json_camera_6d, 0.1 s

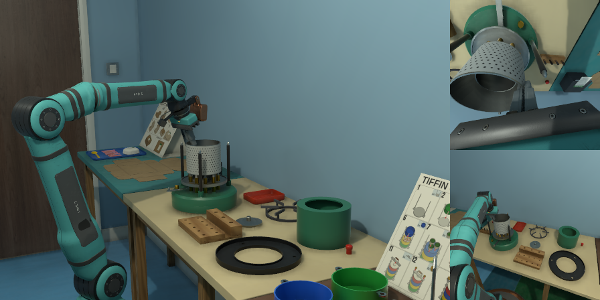R -125 -28 2060, 30 84 44, -70 -12 71, 2. Camera 614, -2 -98 -20
{"arm": {"position": [-0.125, -0.028, 2.060], "rotation": [-0.651, 0.520, -0.552, -0.698, -0.124, 0.705], "gripper": 0.002}}

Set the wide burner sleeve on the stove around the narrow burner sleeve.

{"arm": {"position": [-0.125, -0.020, 2.061], "rotation": [-0.651, 0.520, -0.553, -0.698, -0.122, 0.706], "gripper": 0.000}}
